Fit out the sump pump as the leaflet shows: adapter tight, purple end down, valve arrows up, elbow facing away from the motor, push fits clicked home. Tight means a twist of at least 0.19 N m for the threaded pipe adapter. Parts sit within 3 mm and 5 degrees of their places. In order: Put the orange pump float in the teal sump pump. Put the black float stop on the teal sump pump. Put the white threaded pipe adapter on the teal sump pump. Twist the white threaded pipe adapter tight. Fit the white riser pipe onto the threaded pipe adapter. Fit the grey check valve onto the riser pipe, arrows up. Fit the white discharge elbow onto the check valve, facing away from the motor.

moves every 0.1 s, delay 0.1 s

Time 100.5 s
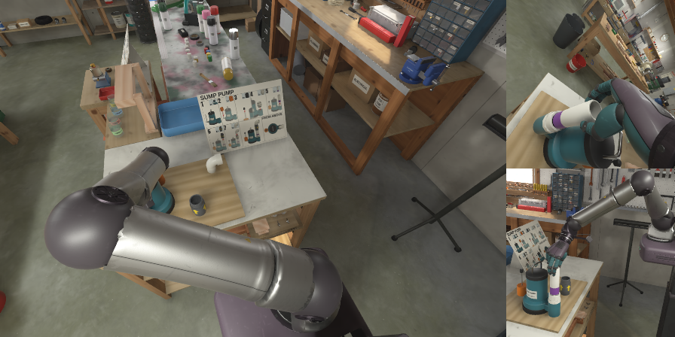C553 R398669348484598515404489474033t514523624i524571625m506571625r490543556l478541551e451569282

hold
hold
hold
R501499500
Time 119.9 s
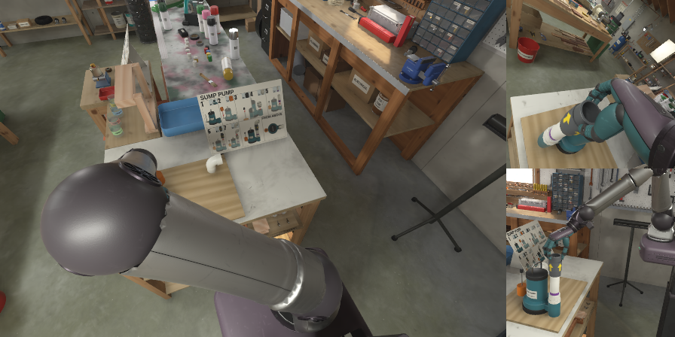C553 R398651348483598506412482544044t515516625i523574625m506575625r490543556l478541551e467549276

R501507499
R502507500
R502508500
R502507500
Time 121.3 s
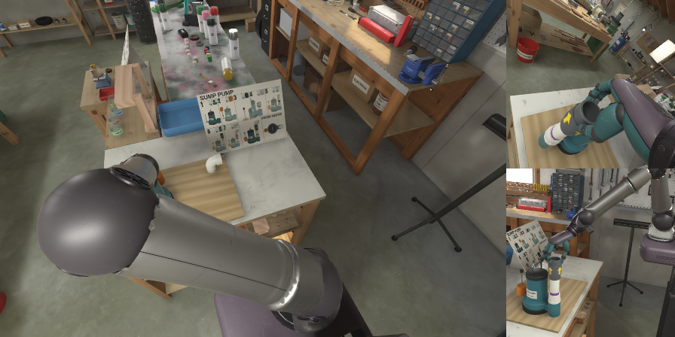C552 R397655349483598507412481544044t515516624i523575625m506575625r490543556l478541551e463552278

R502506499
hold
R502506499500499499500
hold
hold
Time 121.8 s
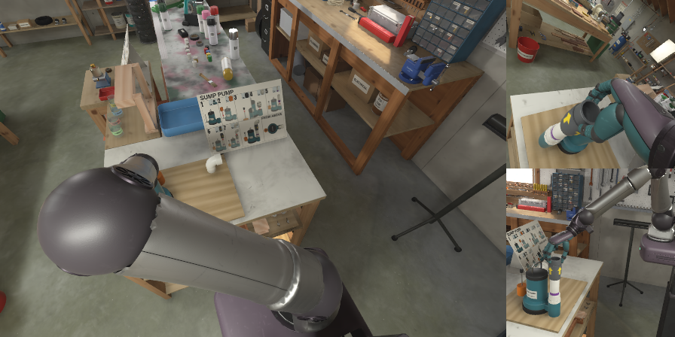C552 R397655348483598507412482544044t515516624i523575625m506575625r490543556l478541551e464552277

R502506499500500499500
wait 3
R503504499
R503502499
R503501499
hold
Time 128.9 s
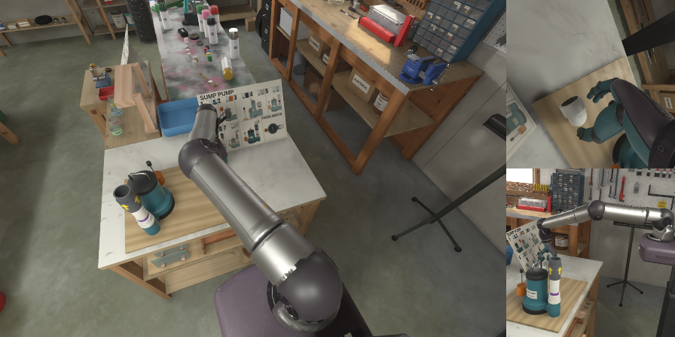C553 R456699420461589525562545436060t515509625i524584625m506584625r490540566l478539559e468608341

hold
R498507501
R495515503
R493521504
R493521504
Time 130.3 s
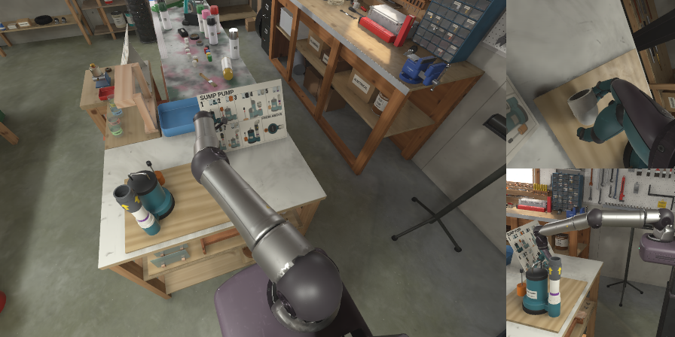C553 R452710422462589525563545436060t515509625i524584625m506584625r490540566l478539559e472620345

hold
Rt500511500i500488500m500488500
Rt500498500i500502500
Rt501515497i499492499m500494498r500500499l501500499
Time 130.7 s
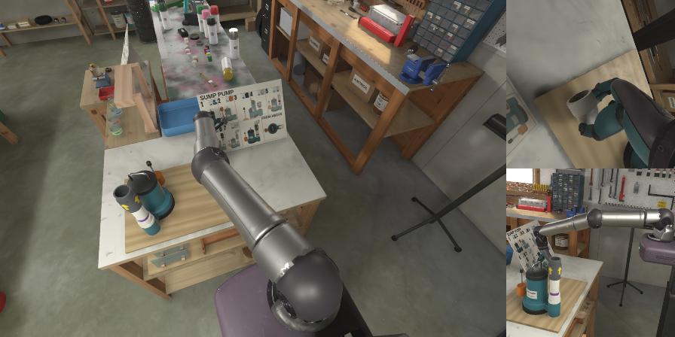C553 R452710422462589525562545436042t515518625i524576626m506573626r490540566l478539559e472620345

Rt503532490i498483496m500487494r500500497l501500497
Rt505544482i497476493m499480491
Rt505541483r500500497l501500497
Rt505542483i498475493m499476491r500500497
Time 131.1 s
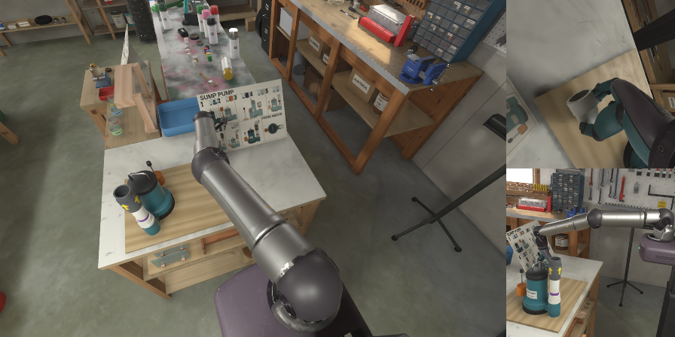C553 R452710422462589525563545436038t515521624i524575625m506573625r490540564l479539557e472620345

Rm499477491r500500497l500500498
Rt504539485i498477494m499478492r500500497l500500498
Rt504535488i498480495m499481493r500500497l500500498
Rt504531490i499482496m500483494l500501498
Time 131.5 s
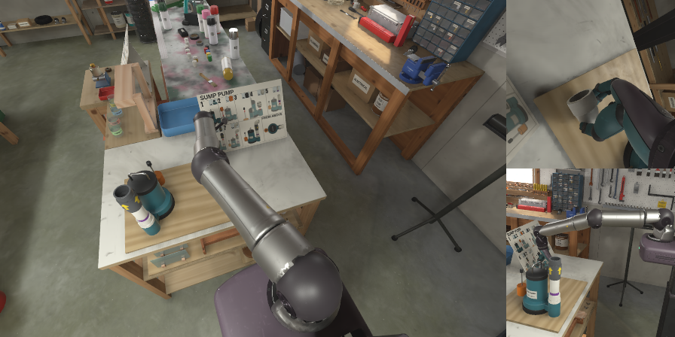C553 R452710422462589525562545436038t514521624i524574625m506573625r490540560l479540554e472620345

Rt503528492i499484496m500484495r500501498l500501498
R501496498500501500500t504531490i498482495m500483494
R499485495499503500500t505541484i497476493m499478491l500501499
R496471491498507499500t505543483m499477491r499501499l500501499
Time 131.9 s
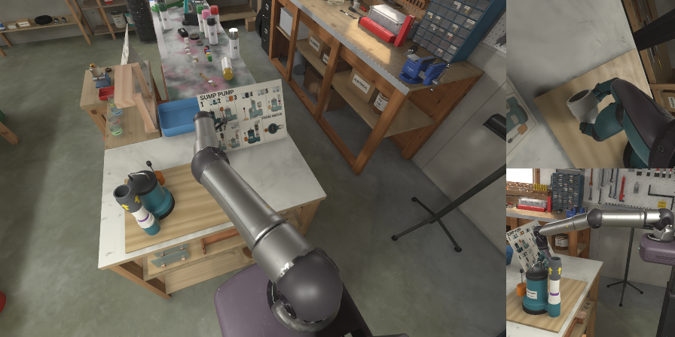C553 R452710422462589525562545436038t514520624i524574625m506573625r490541558l479541552e472619345

R490456484496512498500
R485446477494517497500i498475493r500501499
R482443471493522497500t504543482i498476493r500502499
R480443470493525497500
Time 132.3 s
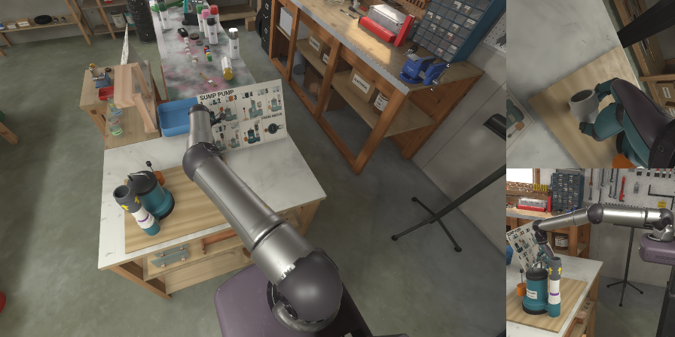C553 R449698418466590526555542428037t515520624i523573625m507572625r490542557l478542551e468611341

R479444469494526497500
R479443469494526496500
R480443469495526496500
R479443469496527497500
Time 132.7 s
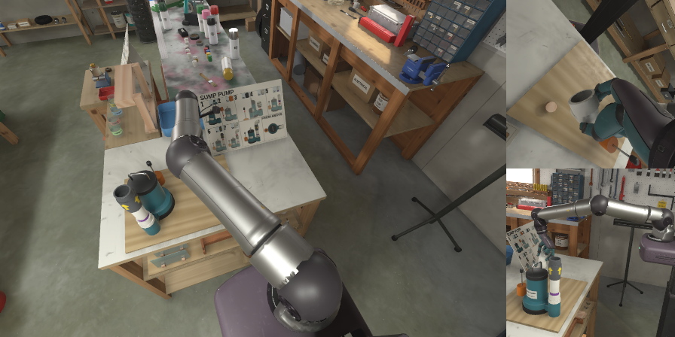C553 R442680409477593528533534412037t514521624i523573625m507572625r490543556l478542551e463599335

R479444468497527497500
R479444468498527497500
R479443468498527497500
R479443469499527497500
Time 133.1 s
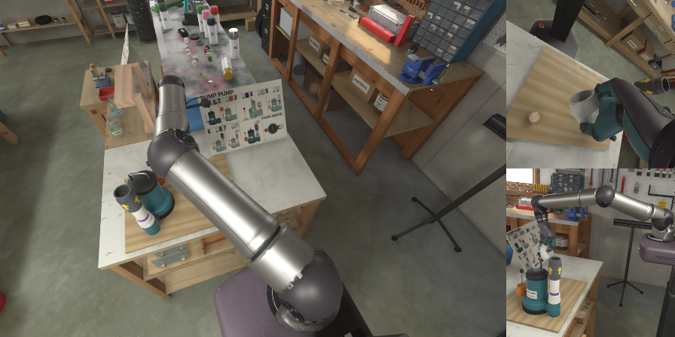C553 R435661398490595529505530405037t514521624i523573625m507572625r490543556l478542551e460587327

R478446467500527497500
R475450464501528497500
R472456459502529497500
R468464454503530497500
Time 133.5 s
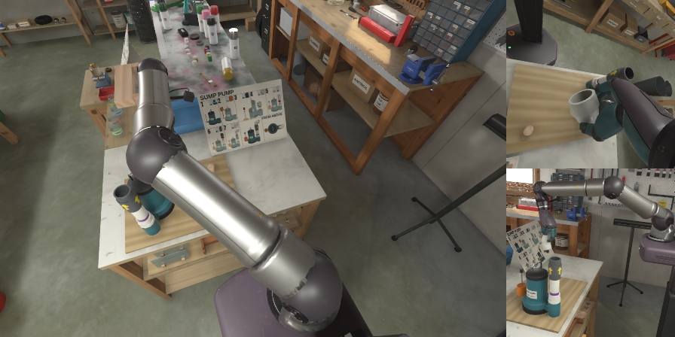C553 R428643388503595530476530408037t514521624i523573625m507572625r490543556l478542551e458576316

R466475450504529497500
R464484447504528498500
R464492446505527498500
R465496447505526498500
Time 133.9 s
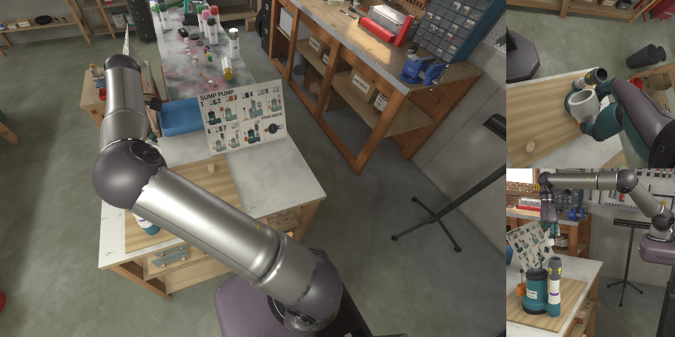C553 R417634372517594531449535422037t514521624i523573625m507572625r490543556l478542551e455569300

R467499451506523498500
R470500455506521498500
R473501461506518498500t507543482i499477493
R477503465505516499500
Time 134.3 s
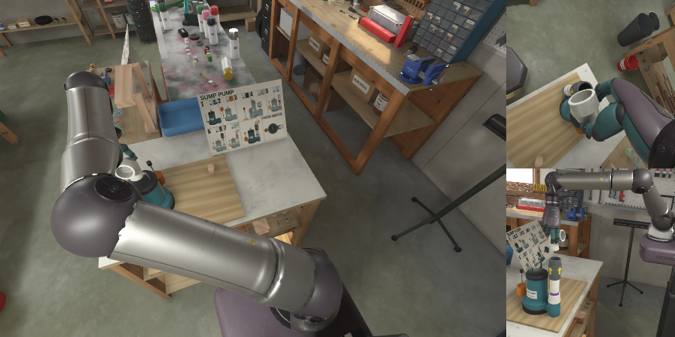C553 R406633356528591530430541441037t514521624i523573625m507572625r490543556l478542551e452567284

R482506472505513499500
R487508478504510499500
R493506486
R497503493
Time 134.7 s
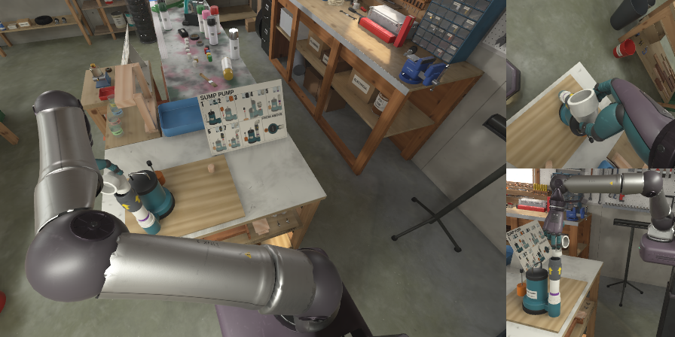C553 R399635346534589530422545456037t515520624i525573625m507572625r490543556l478542551e451569273

hold
hold
hold
R501501498503499502500
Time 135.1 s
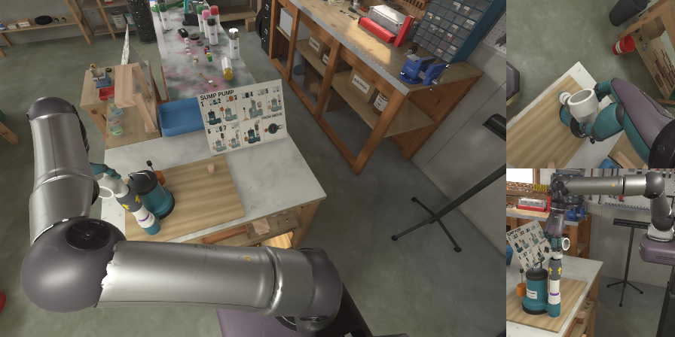C553 R398636345535588530422546458037t515520624i525573625m507572625r490543556l478542551e450570272

R502502498506499504500
R502503498508498505500
R503502499508498505500
hold
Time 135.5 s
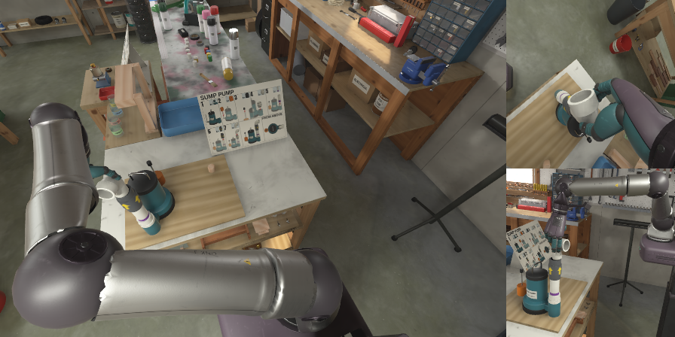C553 R398637345532588536420545460037t515520624i525573625m507572625r490543556l478542551e451569268

hold
hold
hold
hold
R502499499502500501500
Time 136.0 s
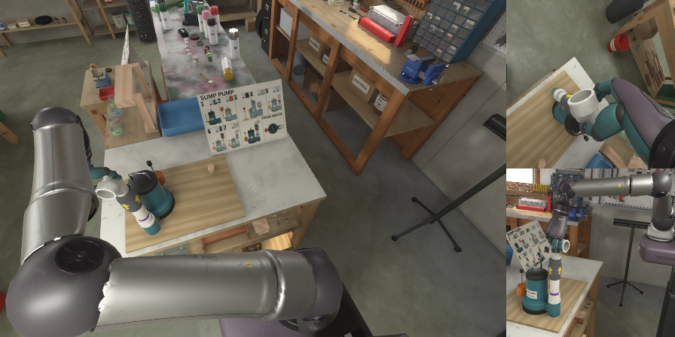C553 R398637345529587539420545461037t515520624i525573625m507572625r490543556l478542551e452568266

R502499500504500502500
R502498500504500502500
hold
hold
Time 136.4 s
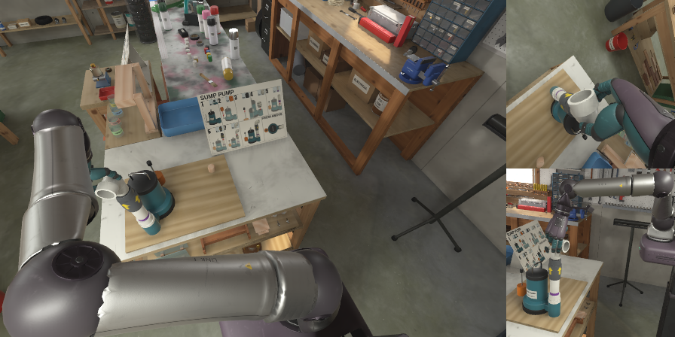C553 R398638345528586542419545462037t515520624i525573625m507572625r490543556l478542551e452568264

hold
hold
R501500500
R501502500501500500500
R501504500
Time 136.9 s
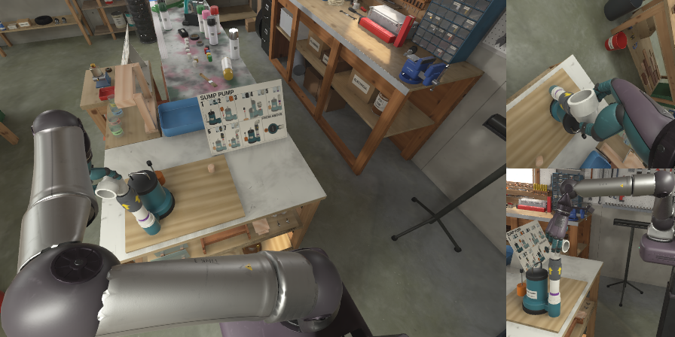C553 R398637345528586543419545462037t515520624i525573625m507572625r490543556l478542551e452568264

R501505499
R501506499
R502506499
R502505500
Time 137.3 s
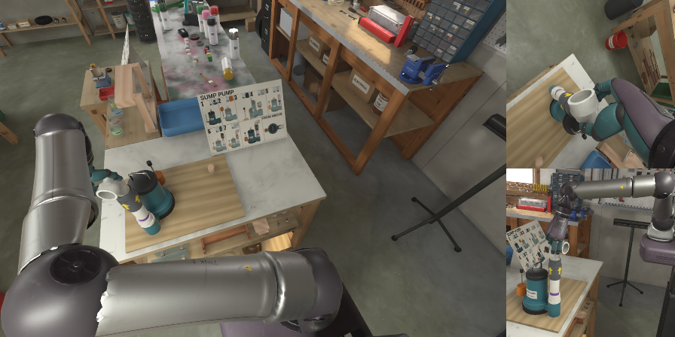C553 R397639345528586543419545463037t515520624i525573625m507572625r490543556l478542551e452569264

Rt507544482
hold
R502499499
hold
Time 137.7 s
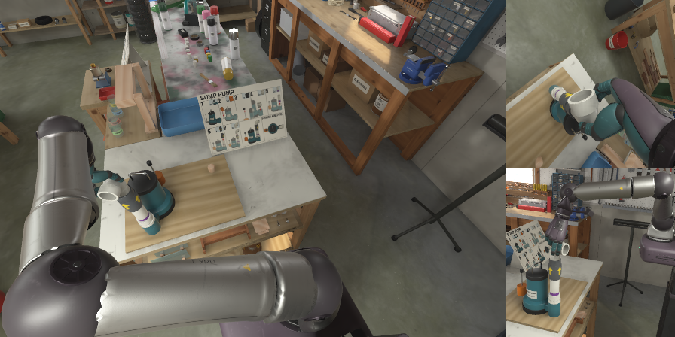C553 R398641346528586543419545463037t517520624i525573625m507571625r490543556l478542551e451569264

hold
R501502499
R501505499
R501509499
R502509499
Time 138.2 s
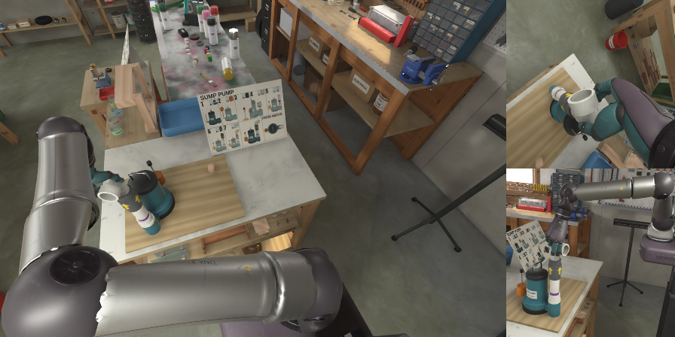C553 R397641345528586543419545463037t517520624i525573625m507571625r490543556l478542551e451570264

R502510499
R502509499
hold
hold
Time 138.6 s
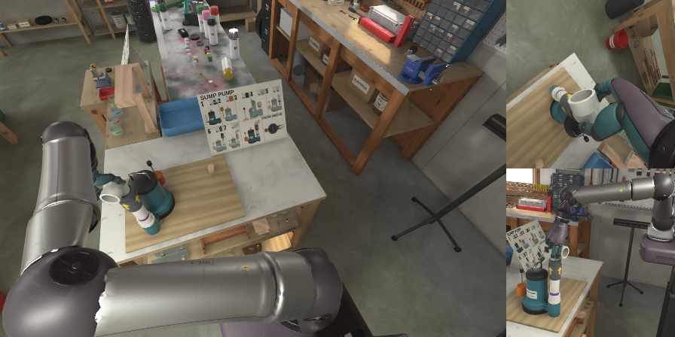C553 R397644346528585544419545463037t517520624i525572625m507571625r490543556l478542551e451571264

hold
R501507500
R501509500
R501511501t505545482i497479494
R502512501
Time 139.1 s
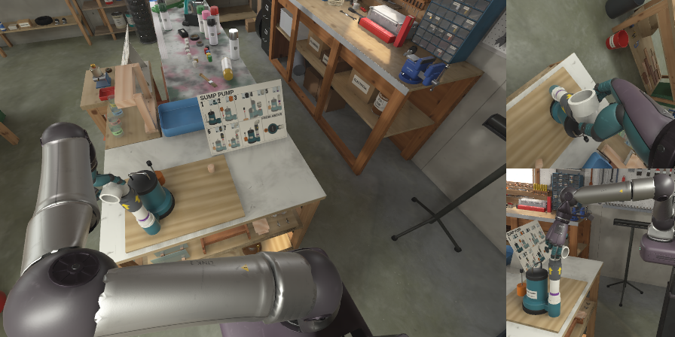C552 R397644346528585544419546463037t516519624i525571625m507570625r490543556l478542551e450571264

R502511501t504545482
hold
hold
hold
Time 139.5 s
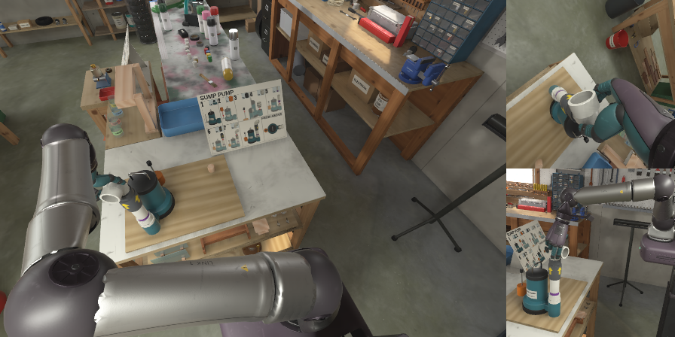C552 R396645346528585544419546463037t515517624i524569625m506569624r490543556l478542551e449572264

hold
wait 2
R503505501t504541487i497485496m499485495
R503500501t503535490i498488497m499488496
R502499501t503531492i498490498m500489497
